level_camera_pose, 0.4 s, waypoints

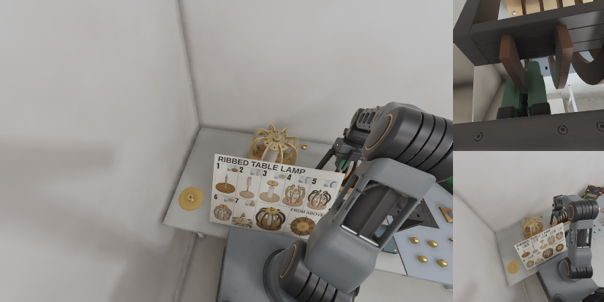R 442 561 372, -5 96 -26, 98 0 -18, 5. Base. Camera 737, 0 79 62, 100 0 0
R611640343495596474598500482005 B500500500

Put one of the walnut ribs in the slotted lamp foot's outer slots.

R608626344493596475596500473000
